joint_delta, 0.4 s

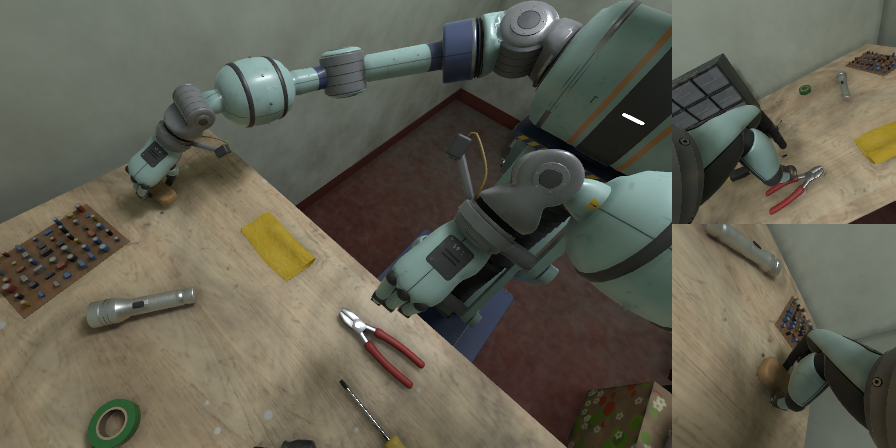R joints 57 51 -40 51 50 -51 -22, 681 -620 31, 5 -41 -91, 99 11 0, 22, tips 15 21 124, 15 72 125, 6 43 74, -10 40 65. L joints 97 9 -87 94 60 -81 90, 563 -107 188, 0 -18 -98, -100 1 0, 18, tips 15 -24 124, 15 -70 125, 6 -44 74, -10 -40 66. Torso joints 410. Camera 761 -71 583, -45 -33 -83, -69 71 9

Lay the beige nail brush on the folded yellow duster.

R501502500504499496502481t502520496i503480495m500500497r500500497 L500500500500500500500501t500500500i499501500m500500500r500500500
